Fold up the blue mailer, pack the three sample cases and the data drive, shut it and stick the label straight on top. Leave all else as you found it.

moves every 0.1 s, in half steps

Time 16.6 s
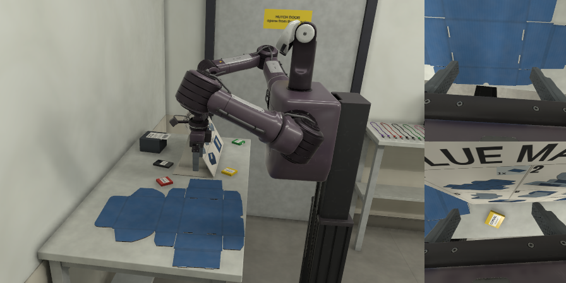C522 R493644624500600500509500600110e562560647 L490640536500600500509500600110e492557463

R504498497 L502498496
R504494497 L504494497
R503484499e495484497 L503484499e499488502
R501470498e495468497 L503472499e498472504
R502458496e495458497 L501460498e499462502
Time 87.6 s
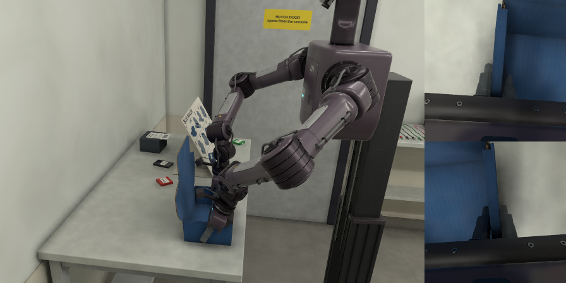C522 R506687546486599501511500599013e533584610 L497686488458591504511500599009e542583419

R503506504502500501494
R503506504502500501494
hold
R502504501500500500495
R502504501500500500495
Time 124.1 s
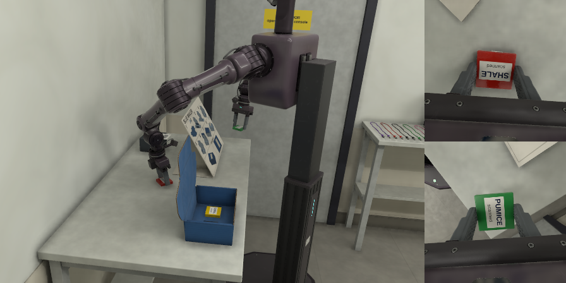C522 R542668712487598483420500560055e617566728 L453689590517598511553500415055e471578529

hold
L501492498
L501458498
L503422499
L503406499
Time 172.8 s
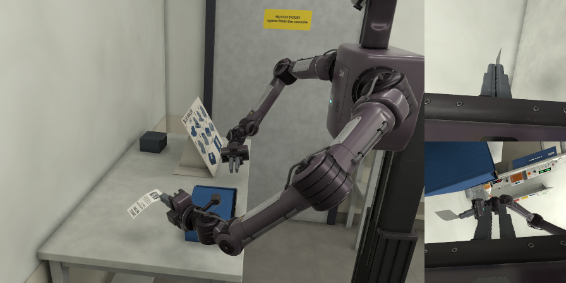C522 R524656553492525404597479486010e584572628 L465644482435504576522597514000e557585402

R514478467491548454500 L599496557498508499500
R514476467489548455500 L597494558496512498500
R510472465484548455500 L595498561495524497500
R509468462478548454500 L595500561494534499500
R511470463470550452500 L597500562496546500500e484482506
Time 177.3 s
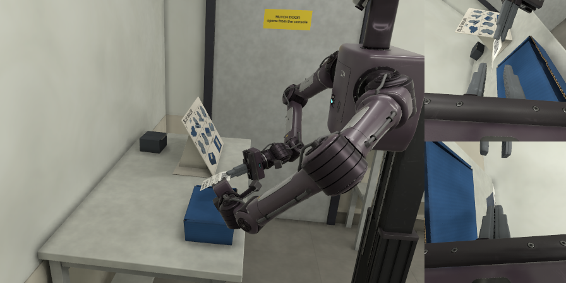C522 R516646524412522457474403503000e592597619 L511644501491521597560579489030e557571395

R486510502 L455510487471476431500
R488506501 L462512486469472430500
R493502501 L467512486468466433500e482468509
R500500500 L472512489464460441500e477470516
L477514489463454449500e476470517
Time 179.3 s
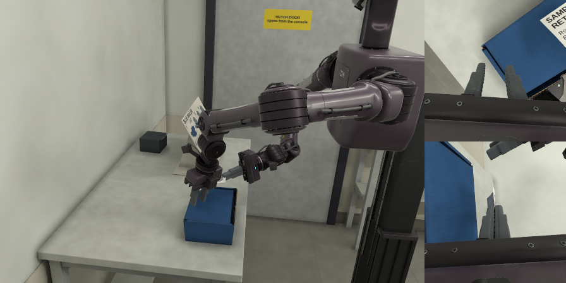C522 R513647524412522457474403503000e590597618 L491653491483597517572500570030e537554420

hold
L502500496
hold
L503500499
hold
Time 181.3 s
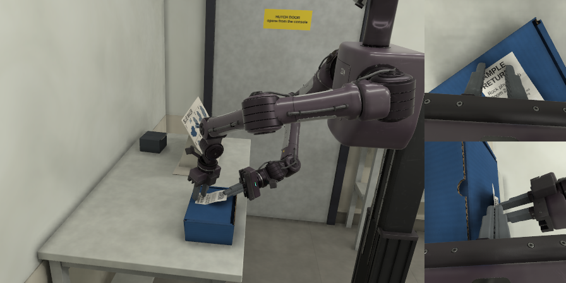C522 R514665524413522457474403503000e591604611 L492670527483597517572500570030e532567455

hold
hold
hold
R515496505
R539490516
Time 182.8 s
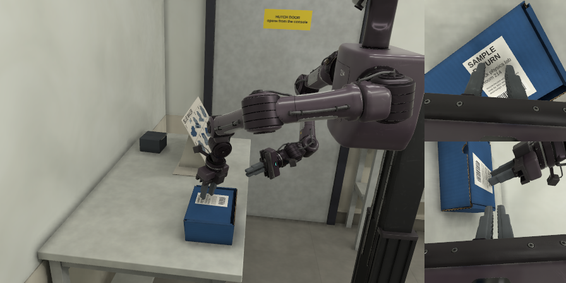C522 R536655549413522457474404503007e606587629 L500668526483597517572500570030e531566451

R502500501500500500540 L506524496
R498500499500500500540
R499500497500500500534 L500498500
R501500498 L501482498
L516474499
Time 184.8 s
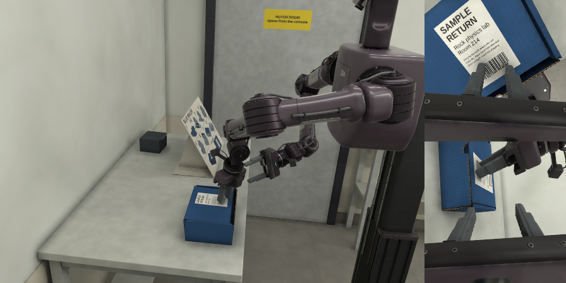C522 R536656549413522457474404503060e606587629 L514668524483597517572500570030e531567446

L500434482500500500530e497462474
L498436457e501462452
L496446438e506464441
L494452430e511466432
L492454429e515466436
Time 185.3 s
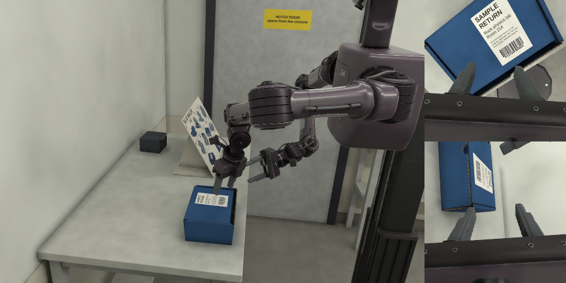C522 R536656549413522457474404503060e606587629 L512653510483597517572500570060e532557432

L493456432
L496466449
L501484476
L503496495
hold
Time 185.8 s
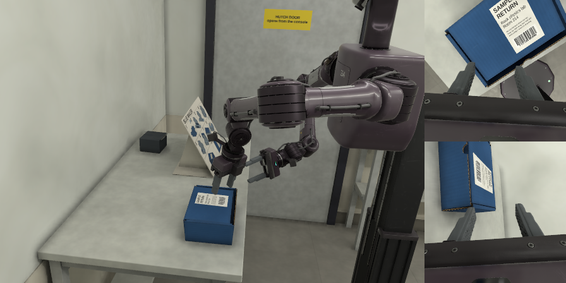C522 R536656549413522457474404503060e607587629 L511647502483597517572500570060e536552422

hold
hold
hold
R503500495 L503498495
R503500495
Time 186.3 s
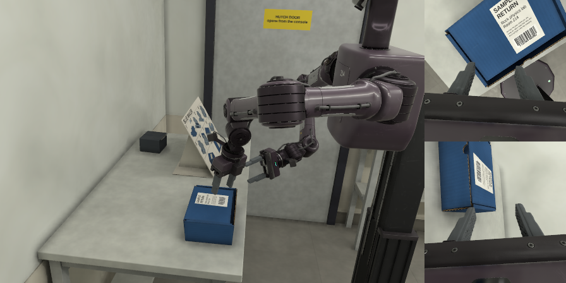C522 R536656549413522457474404503060e606587629 L511647502483597517572500570060e536552422

L502500496
hold
hold
hold
hold
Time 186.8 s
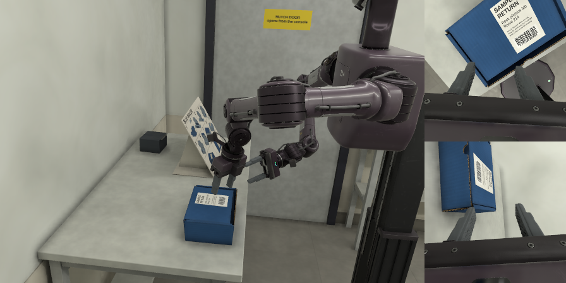C522 R536656549413522457474404503060e606587629 L511647501483597517572500570060e536552422

hold
hold
hold
hold
hold
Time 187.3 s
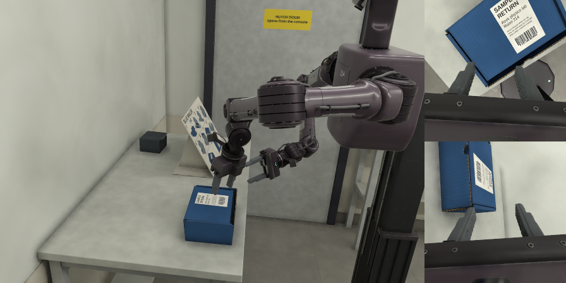C522 R536656549413522457474404503060e606587629 L511647501483597517572500570060e536552422

done
